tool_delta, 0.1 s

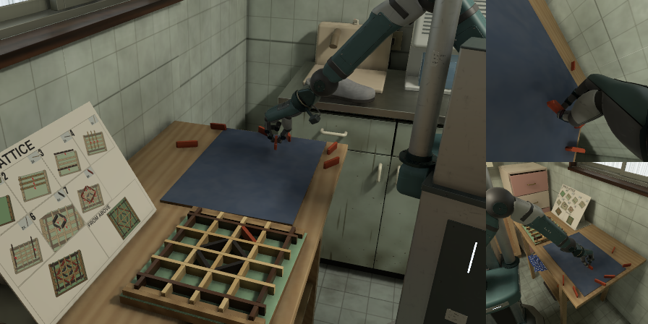R 105 608 1353, -1 96 27, -98 -7 20, 0, tips 15 37 124, 16 56 125, 7 44 68. Base. Camera 662, 1 45 89, 100 -1 0

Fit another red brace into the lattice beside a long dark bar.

R497519472500501500500t501507498i501492497m500500497 B500500500
